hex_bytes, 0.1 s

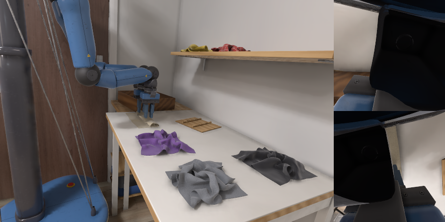R -75 294 1004, -2 100 -1, 91 2 42, 20. L -125 296 1106, -2 100 -1, -90 -2 -43, 20. Base. Camera 336, 2 25 97, 100 -8 0

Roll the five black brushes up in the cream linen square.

7FA8197FF8077FB8006FB7FD7E98027E47F67FF6F9800800800
